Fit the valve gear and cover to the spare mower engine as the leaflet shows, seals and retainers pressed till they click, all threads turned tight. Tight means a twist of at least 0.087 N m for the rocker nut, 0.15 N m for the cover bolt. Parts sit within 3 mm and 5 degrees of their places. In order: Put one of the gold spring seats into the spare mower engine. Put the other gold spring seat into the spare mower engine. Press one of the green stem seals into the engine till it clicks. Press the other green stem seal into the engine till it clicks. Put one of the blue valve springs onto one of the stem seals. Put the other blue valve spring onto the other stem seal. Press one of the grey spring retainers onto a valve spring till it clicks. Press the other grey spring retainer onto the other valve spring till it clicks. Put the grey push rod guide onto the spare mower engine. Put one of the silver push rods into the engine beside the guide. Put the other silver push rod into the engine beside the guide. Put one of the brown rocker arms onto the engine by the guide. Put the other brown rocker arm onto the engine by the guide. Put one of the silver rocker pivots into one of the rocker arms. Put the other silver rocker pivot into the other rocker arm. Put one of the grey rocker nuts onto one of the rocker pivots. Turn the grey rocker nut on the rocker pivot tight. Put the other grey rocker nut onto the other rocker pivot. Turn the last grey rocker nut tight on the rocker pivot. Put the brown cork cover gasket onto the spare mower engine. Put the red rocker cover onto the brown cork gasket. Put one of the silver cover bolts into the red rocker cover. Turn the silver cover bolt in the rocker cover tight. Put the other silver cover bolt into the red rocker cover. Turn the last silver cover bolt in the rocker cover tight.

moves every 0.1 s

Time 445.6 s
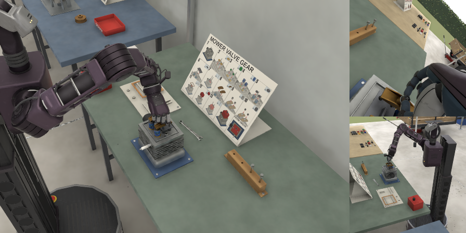C545 R490724469500600501545500411004t514527590i517548592m505538553r492535547l482535543e461639440

Rt500494501i500507500m500500502r500500501l500500501
Rt500495500i498506499m500499505r500501504l500499503
Rt501500500m500499506r500500504
Rm500499506l500498504
R499500500500490500500i499500500m500500504r500498503l500500503
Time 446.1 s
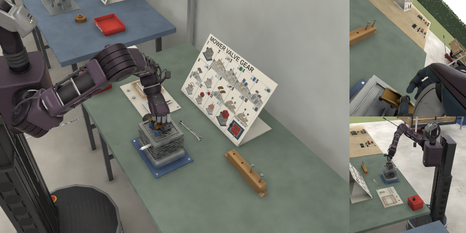C545 R490724469500600500546500411009t515524590i516555591m505536560r492534551l482533547e461639441

R500500500499469500500m500500503r500498503
R500499500499450500500l500500501e494487475
R500499500500441500500r500500502l500500501e498494459
R499500501500440500500r500501502l501499502e507513437
R499500501500440500500e512535421
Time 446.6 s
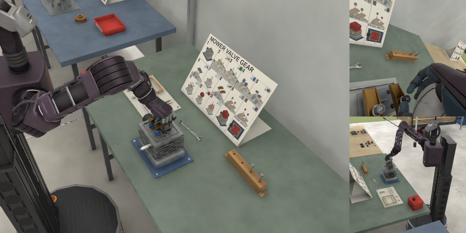C545 R491724469500600500594500467009t515525590i515554592m505536562r492533555l482534549e461638425

R500500501500440500500e508548417
R501500501500440500500e500553422
R501500501500441500500
R500500500500446500500
R500500501501449500500
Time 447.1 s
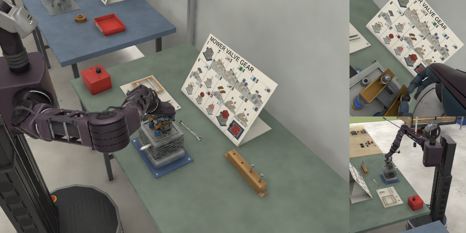C545 R491724469500600499574501567008t515525590i515554592m505536562r492534556l482533550e461655394

R500500502501454500500e494506486
R501499502501458500500e500517490
R501499502500460500500e505532491
R500500502500457500500e509541496
R499500501500451501500
